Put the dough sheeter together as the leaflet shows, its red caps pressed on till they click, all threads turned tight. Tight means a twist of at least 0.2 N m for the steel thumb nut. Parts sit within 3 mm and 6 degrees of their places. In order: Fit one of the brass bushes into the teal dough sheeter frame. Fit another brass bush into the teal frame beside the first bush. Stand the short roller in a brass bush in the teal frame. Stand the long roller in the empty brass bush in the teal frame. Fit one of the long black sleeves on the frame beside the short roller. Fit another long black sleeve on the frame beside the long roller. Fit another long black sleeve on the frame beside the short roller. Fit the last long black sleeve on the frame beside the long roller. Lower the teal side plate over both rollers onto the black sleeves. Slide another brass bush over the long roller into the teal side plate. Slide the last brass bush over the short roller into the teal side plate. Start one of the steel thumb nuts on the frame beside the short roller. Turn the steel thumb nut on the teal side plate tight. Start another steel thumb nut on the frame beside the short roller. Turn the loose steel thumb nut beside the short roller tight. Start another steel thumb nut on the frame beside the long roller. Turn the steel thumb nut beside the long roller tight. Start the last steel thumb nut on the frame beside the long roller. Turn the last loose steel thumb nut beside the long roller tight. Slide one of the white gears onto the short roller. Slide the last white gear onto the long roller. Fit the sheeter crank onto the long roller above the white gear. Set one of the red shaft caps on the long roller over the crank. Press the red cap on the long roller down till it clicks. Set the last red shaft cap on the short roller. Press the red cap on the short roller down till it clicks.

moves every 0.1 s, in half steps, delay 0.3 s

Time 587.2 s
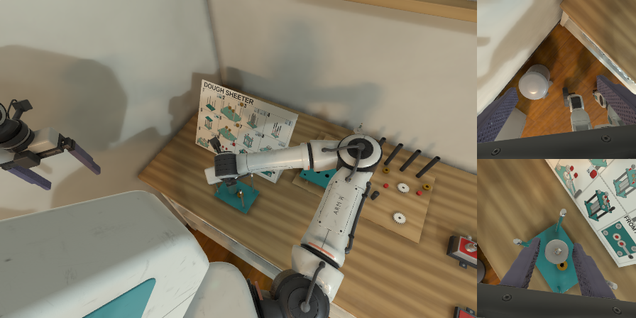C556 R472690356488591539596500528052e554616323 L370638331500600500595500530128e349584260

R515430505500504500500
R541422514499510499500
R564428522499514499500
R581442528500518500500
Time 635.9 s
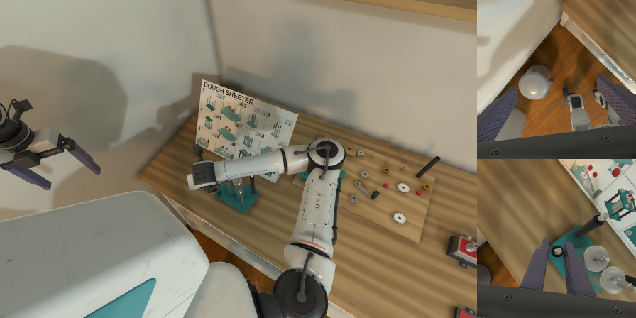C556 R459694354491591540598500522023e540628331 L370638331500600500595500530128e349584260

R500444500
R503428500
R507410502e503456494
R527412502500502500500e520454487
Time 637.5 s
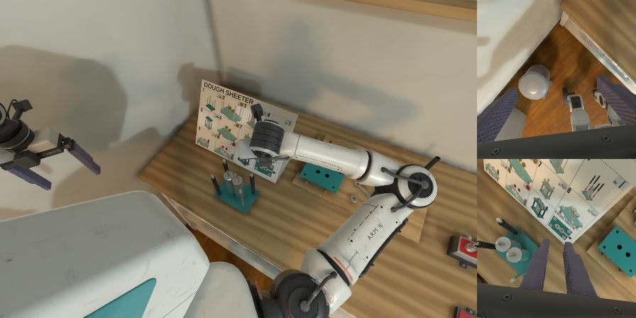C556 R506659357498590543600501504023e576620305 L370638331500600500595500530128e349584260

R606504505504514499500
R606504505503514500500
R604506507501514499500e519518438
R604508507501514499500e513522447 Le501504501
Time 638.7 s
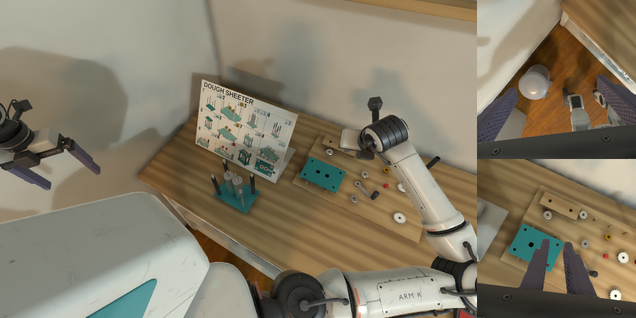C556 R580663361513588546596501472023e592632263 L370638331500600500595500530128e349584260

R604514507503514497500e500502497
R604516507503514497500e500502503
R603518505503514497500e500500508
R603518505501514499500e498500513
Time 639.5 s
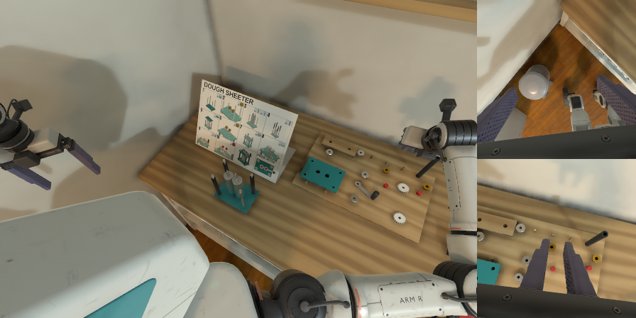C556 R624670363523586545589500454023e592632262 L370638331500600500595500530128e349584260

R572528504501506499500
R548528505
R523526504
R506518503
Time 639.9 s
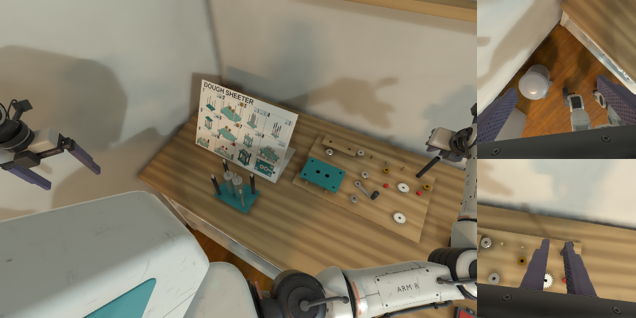C556 R646676364527585545585501448023e592630269 L370638331500600500595500530128e349584260

hold
hold
R500500500
hold
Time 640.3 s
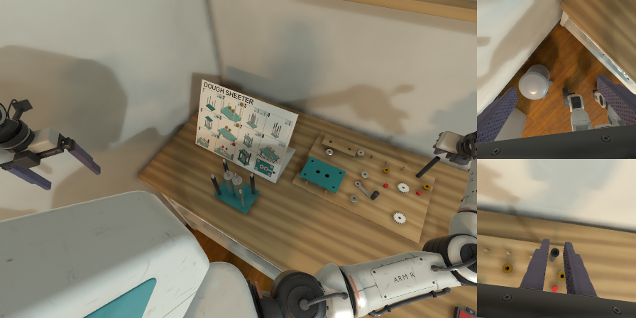C556 R653682365528585545585500447023e591629273 L370638331500600500595500530128e349584260

R500500500500500500509
hold
hold
hold
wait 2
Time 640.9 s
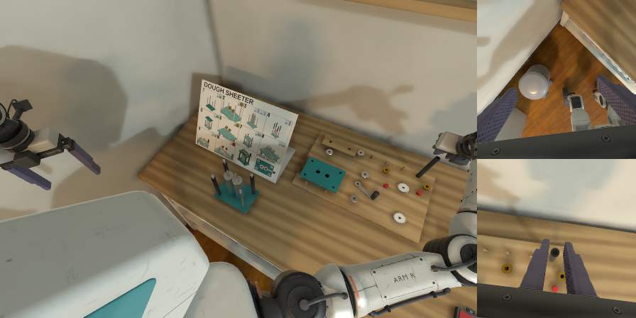C556 R653682365528585545585500447024e591629273 L370638331500600500595500530128e349584260

R500510500
R501526501
R501538501499502499500
R500544500
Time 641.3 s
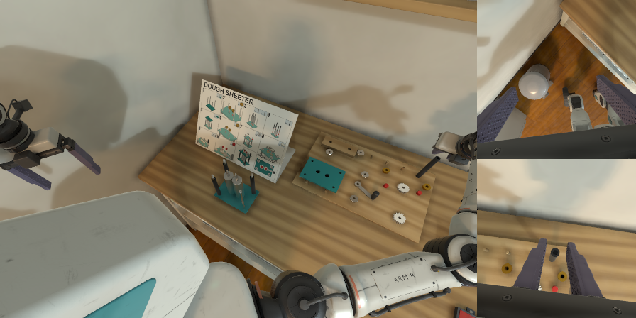C556 R653682365528585545585500447032e591629273 L370638331500600500595500530128e349584260

R499542501
R500534500
R500524500
R500514500
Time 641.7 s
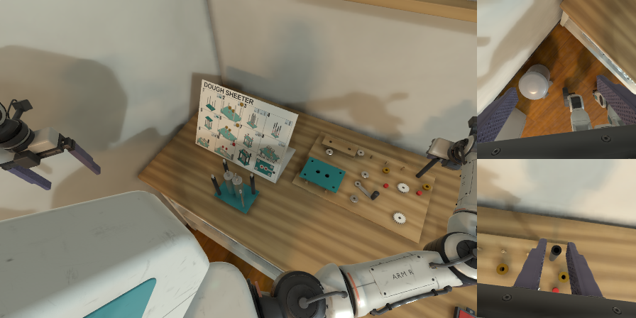C556 R653691365529585544584499446032e591630273 L370638331500600500595500530128e349584260

R499508501
hold
R500500500
hold
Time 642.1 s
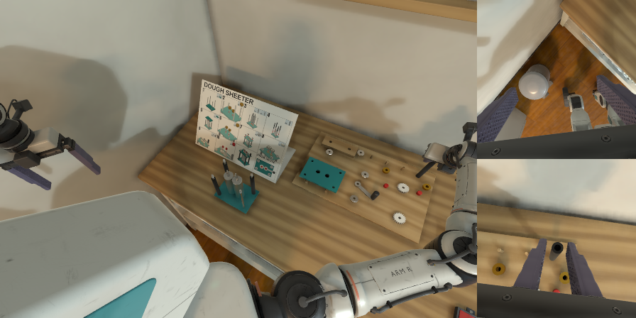C556 R653696365529585544584499446032e591630274 L370638331500600500595500530128e349584260

hold
R500500500500500500468
hold
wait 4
R500492500e499508499
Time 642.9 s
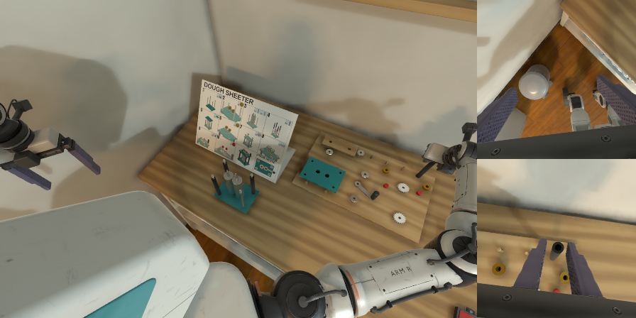C556 R653696365529585544584499446025e591630274 L370638331500600500595500530128e349584260

R500480500
R497462500500498500500
R492446497
R472436496501492501500
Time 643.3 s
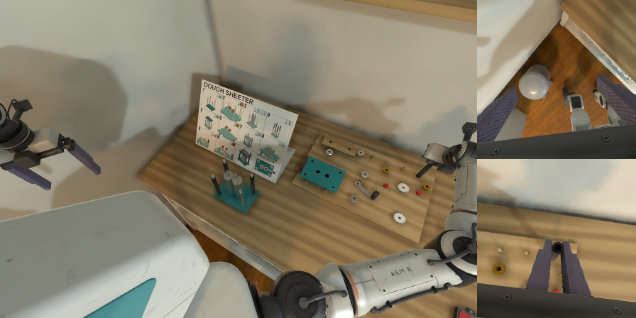C556 R653695365529585544584499446015e591630274 L370638331500600500595500530128e349584260

R444432495501484501500
R423436490500476500500
R413448488500468500500e504512458
R407458488499464501500e501514463
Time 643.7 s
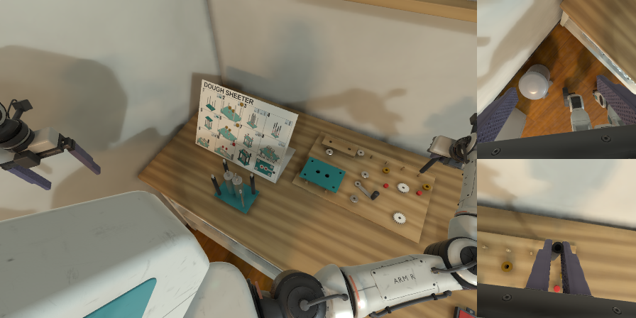C556 R648682365526585546587500450015e592631268 L370638331500600500595500530128e349584260

R403464489499462501500e501510472
R401468488499462501500e500510473
R400470489500462503500e499508479
R400472489500462503500e499506484
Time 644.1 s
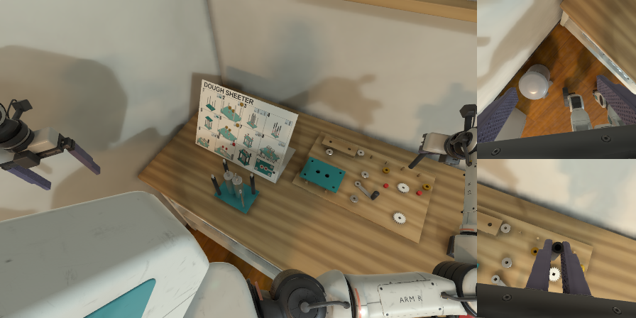C556 R631671362517585551595499469015e592633261 L370638331500600500595500530128e349584260

R399476488499462501500e499506487
R397478486499462501500e500502494
R397478486500462503500e500502497
R397480486500462503500e500502503
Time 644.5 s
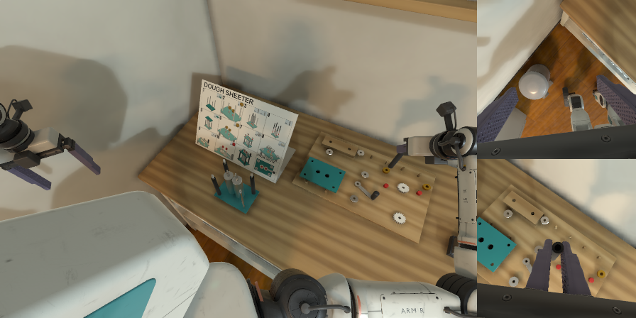C556 R607663359501585553600499500015e592635255 L370638331500600500595500530128e349584260

R397480486499462501500e500502508
R397482484499462501500e500504511
R397484484499462501500
R399482485499464501500
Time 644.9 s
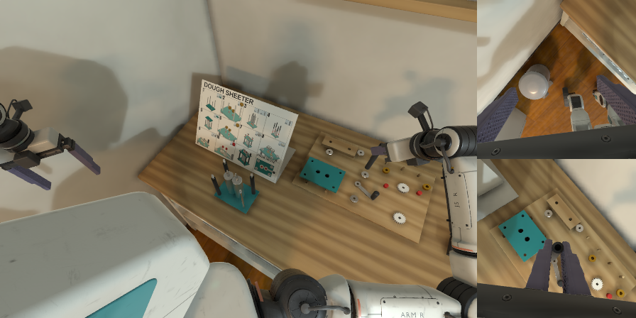C556 R587659356488585552597499525015e592635254 L370638331500600500595500530128e350584260

R400484484499464501500
R399486482500462503500
R399484482501462501500e499496531
R402484482500464500500e499494540
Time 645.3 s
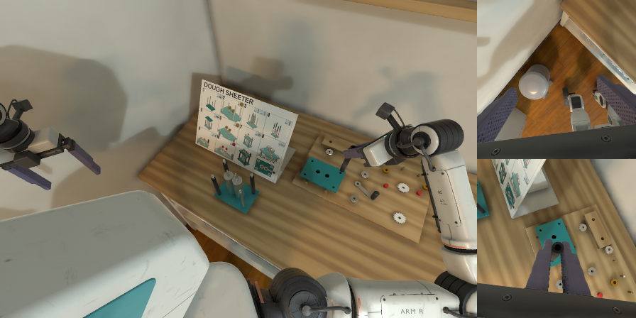C556 R565655353474585546586499551015e592635257 L370638331500600500595500530128e349584260

R402488482499464501500e497488541
R400490481499464501500e496486545
R400488481501464501500
R400490481501464501500
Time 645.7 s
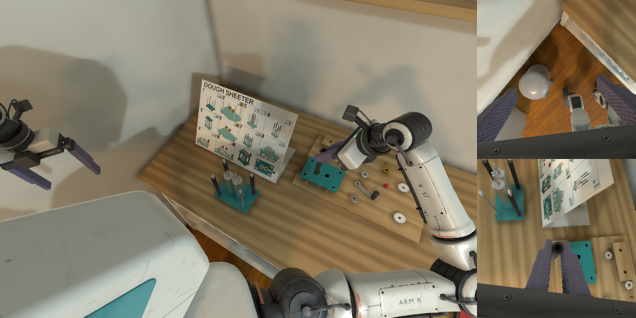C556 R540651348461585535566499576015e592632267 L370638331500600500595500530128e349584260

R402490482499464501500
R403492481499464501500
R403494481501464501500
R400494481501464501500
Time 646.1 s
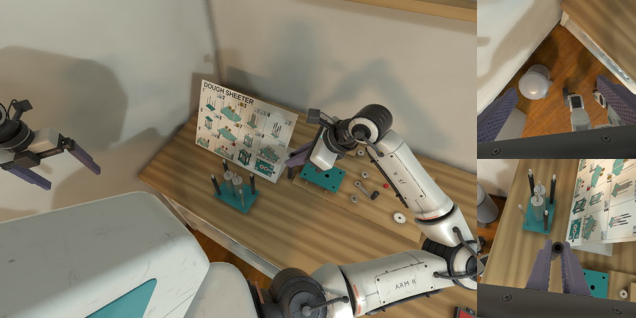C556 R517649344452585523542499591015e590627279 L370638331500600500595500530128e349584260

R399498479499468501500
R407502483499476501500e465472560
R423508487501484501500
R448512491501492501500
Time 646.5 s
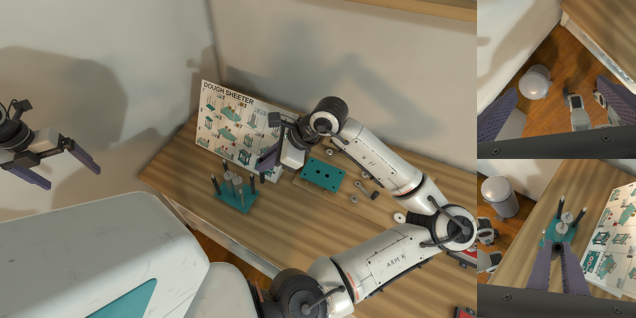C556 R498648340448585510518499598015e585623291 L370638331500600500595500530128e349584260

R473518495
R490514498
hold
R501502501
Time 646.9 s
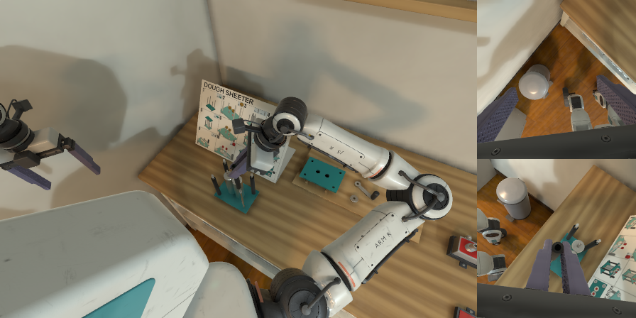C556 R481650337448585503505500600015e578619302 L370638331500600500595500530128e349584260

R500500500500498500500
R500500500
hold
R506502500
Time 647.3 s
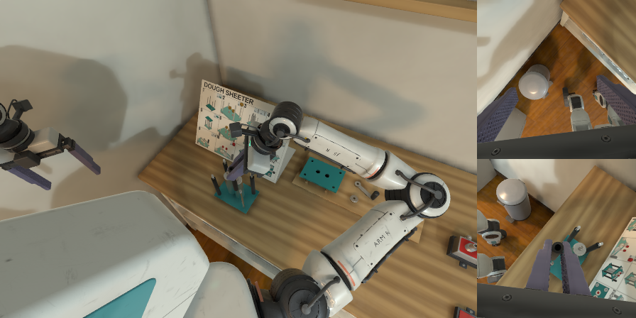C556 R479652337447585503505500600015e578619302 L370638331500600500595500530128e349584260

R513504502
R514506501
R511510500
R508512500
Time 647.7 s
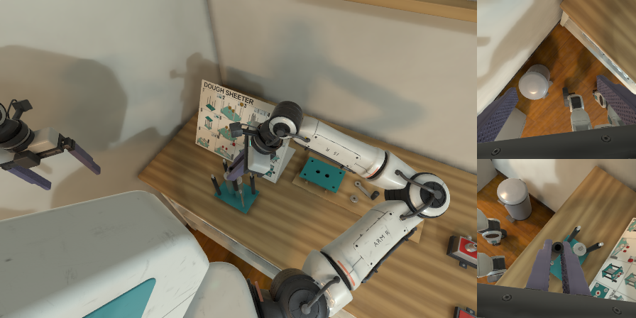C556 R480652337447585502504500600015e579620301 L370638331500600500595500530128e349584260

R503512500
R500512500
R500516500
R500526500
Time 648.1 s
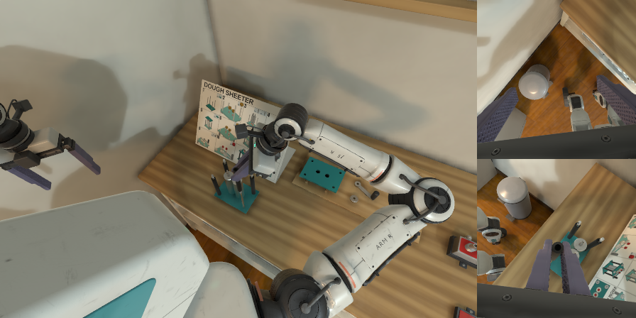C556 R482654337447585502504500600015e580621300 L370638331500600500595500530128e349584260

R501540499
R500554500
R503580500
R501596501
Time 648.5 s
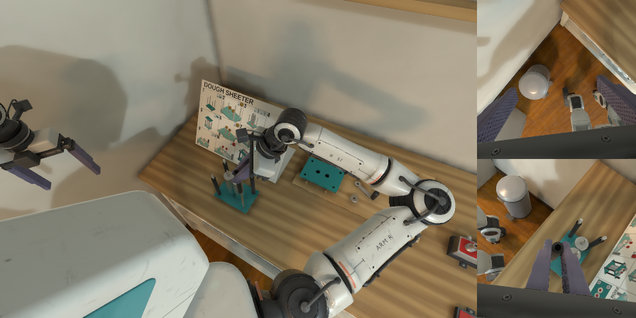C556 R482659337447585502504500600015e581622298 L370638331500600500595500530128e349584260

R501580501
R500572500
R500570500
R500562500
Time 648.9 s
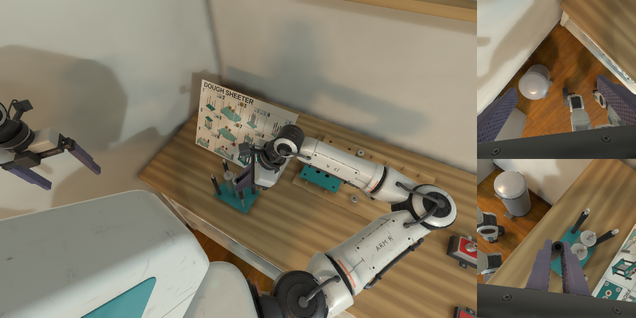C556 R482672337447585502504500600015e582625297 L370638332500600500595500530128e349584260

R500546500
R500530500
R500518500
R500510500
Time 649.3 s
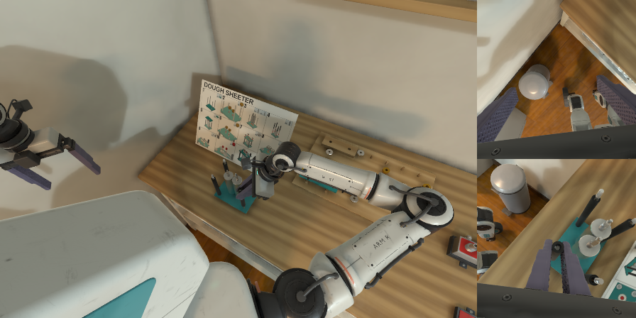C556 R482689337447585502504500600015e582628296 L370638331500600500595500530128e349584260

hold
R500500500
hold
hold
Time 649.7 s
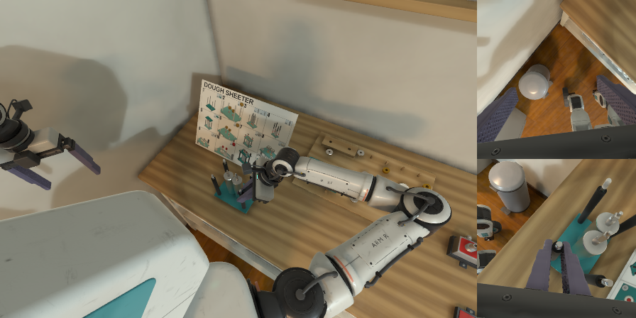C556 R482693337447585502504500600015e582629296 L370638331500600500595500530128e349584260

R500500500500500500513
hold
hold
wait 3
R500492500
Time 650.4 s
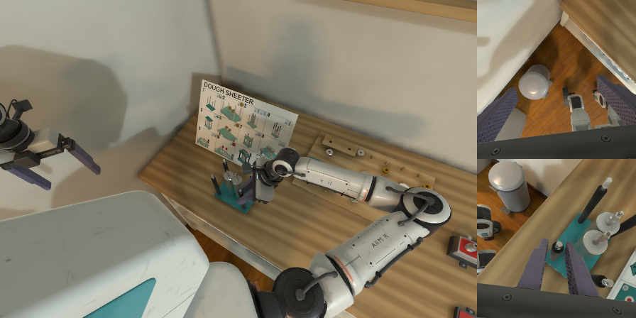C556 R482693337447585502504500600028e582629296 L370638331500600500595500530128e349584260

R500480500
R500464500
R500448500
R523446498500502497500
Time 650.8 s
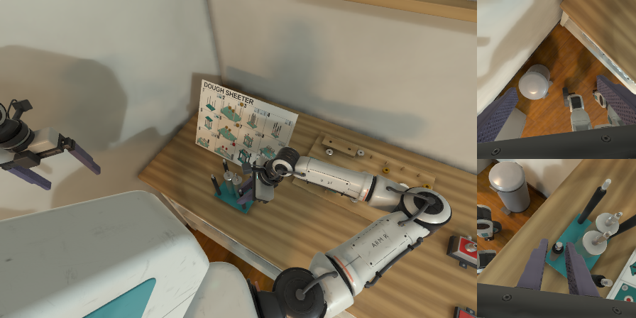C556 R482692337447585502504500600028e582629296 L370638331500600500595500530128e349584260

R560458494499506493500
R587476493498512489500
R600494499498514486500
R603506508498516483500
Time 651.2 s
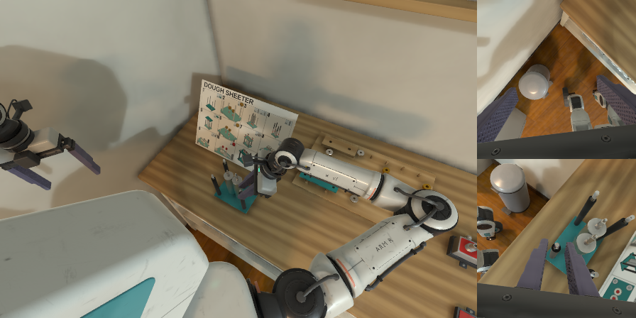C556 R486681337449586503505500600028e583627294 L370638331500600500595500530128e349584260

R604514515496518481500e513506458
R603518522495516480500e508510471
R601520529495516480500e505508482 Le501504501
R598522535496518481500
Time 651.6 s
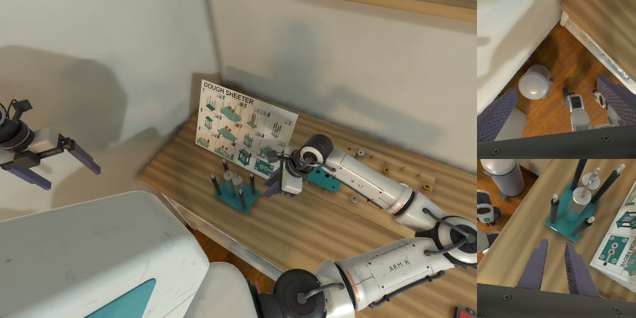C556 R508680337459591507517500599028e589627281 L370638331500600500595500530128e349584260

R593526539496518481500
R589530546494516481500
R586532551494516481500
R579536555494518481500
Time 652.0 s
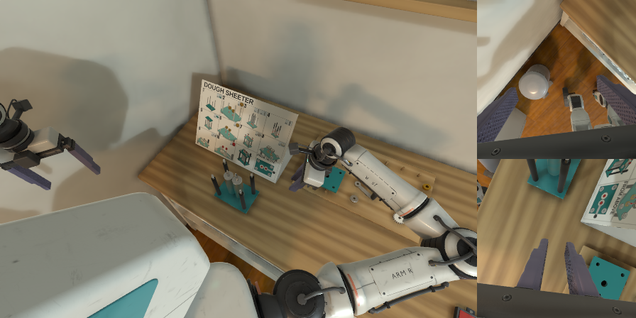C556 R533685345474596508532500595028e590628276 L370638331500600500595500530128e350585260

R573540558494518481500
R567546560492516483500e480498554
R560554562492516483500e475498561
R548560554495514486500e475502556
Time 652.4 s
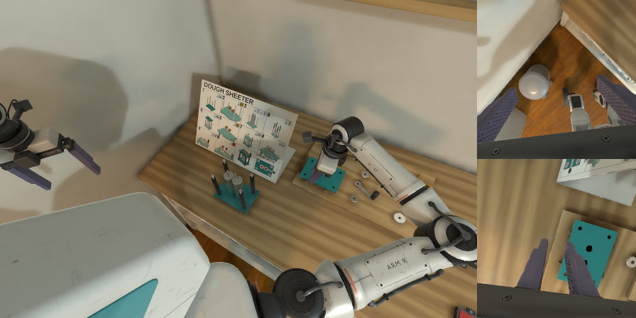C556 R549692355487599505542501591028e589628281 L370638331500600500595500530128e350585260

R531558539498510489500e479506542
R516546523499506493500e486506529
R505534512e492504512
R498520504
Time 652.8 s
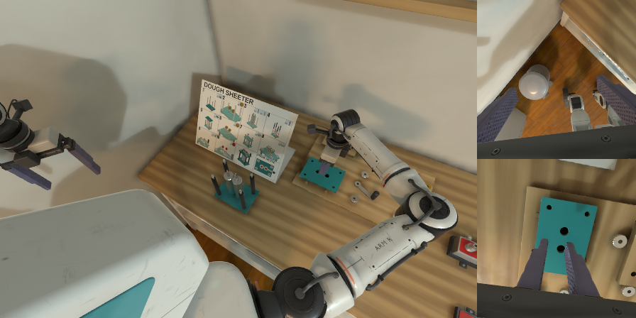C556 R561704367498600500552501585028e584628294 L370638331500600500595500530128e349584260

R500510500
R500502500
hold
hold
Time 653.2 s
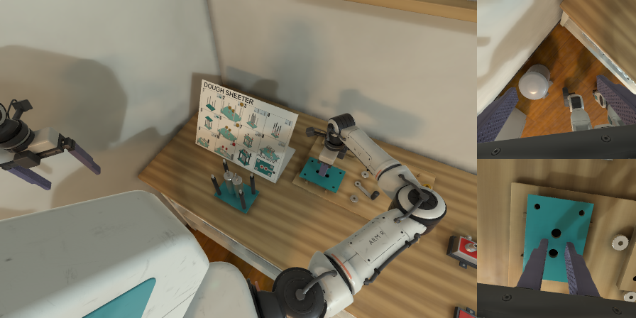C556 R563711369500600500554500584028e581629298 L370638331500600500595500530128e349584260

R500500500500500500540
R500500500500500500540
R500500500500500500540
R500500500500500500540
R500500500500500500540
R500500500500500500540
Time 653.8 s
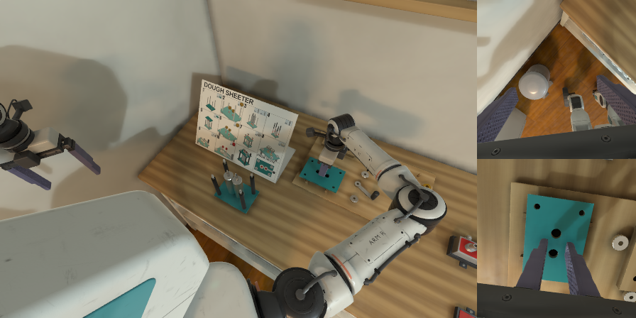C556 R563711369500600500554500584051e581629298 L370638331500600500595500530128e349584260

R500500500500500500535
hold
hold
hold
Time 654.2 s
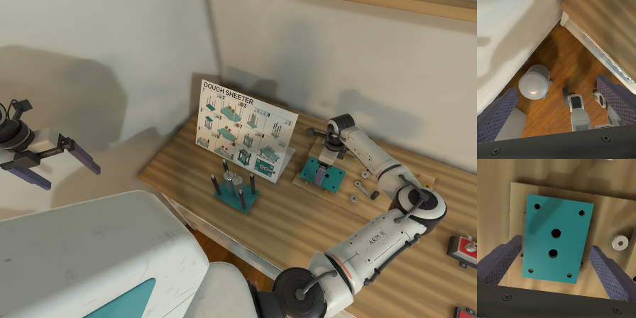C556 R563711369500600500554500584119e581629298 L370638331500600500595500530128e349584260

R499508499
R499520496
R499526496
R499526499
R499522499
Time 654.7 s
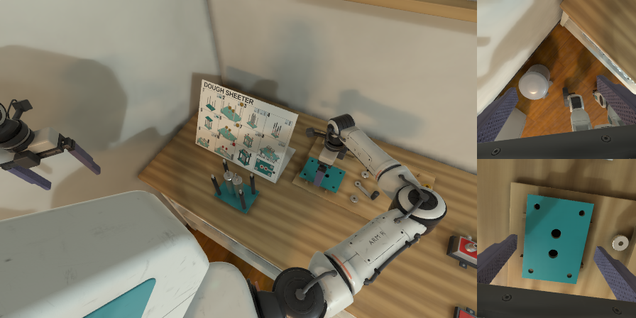C556 R563711369500600500554500584124e581629298 L370638331500600500595500530128e349584260

R500516500
R500508500
hold
hold
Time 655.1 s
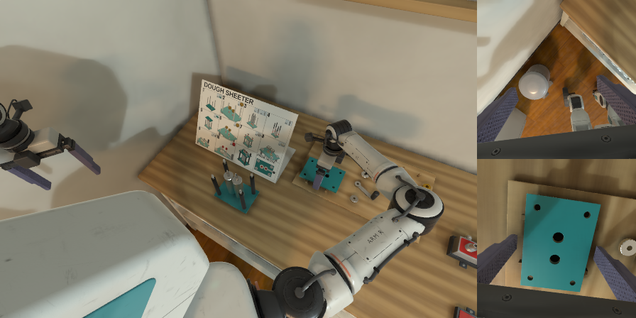C556 R562717369500600500554500584124e581630298 L370638331500600500595500530128e349584260

R500500500500500500460
R500500500500500500460
R500500500500500500460
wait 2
R500500500500500500460
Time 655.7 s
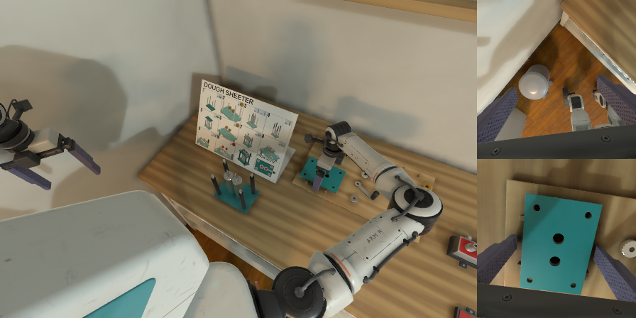C556 R562718368500600500554500584124e581630298 L370638331500600500595500530128e349584260

R500498500500500500490
R500486500500500500490
R499472499500500500490
R495452494
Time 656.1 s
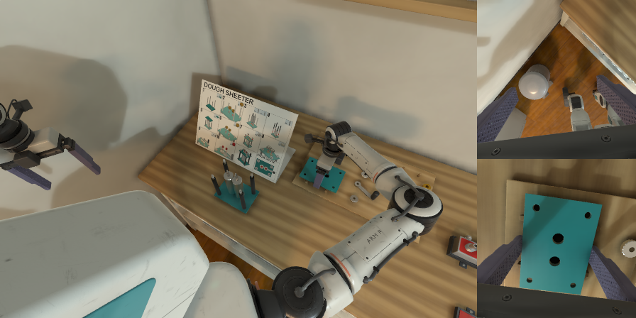C556 R562718368500600500554500584104e581630298 L370638331500600500595500530128e349584260

R488436487
R474426475
R460422463
R449426457
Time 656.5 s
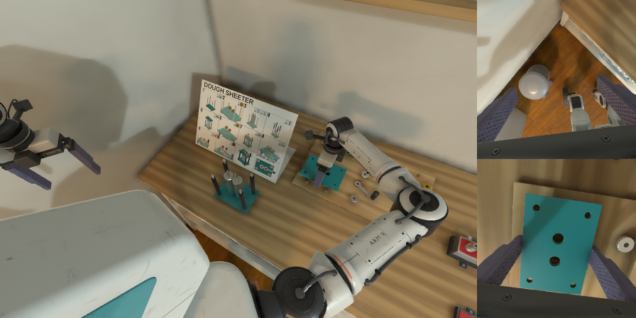C556 R562711368500600500554500584104e582629297 L370638331500600500595500530128e349584260

R441432454
R432438454
R425444455
R419448460
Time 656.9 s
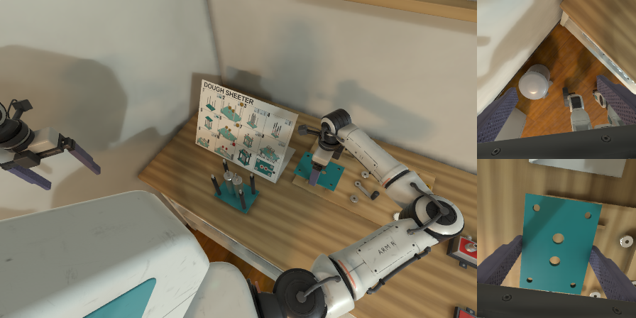C556 R552694359500600501554499584104e585627292 L370638331500600500595500530128e349584260

R416452466
R412456470e477484537
R408460474e471480546
R406462481e461478555
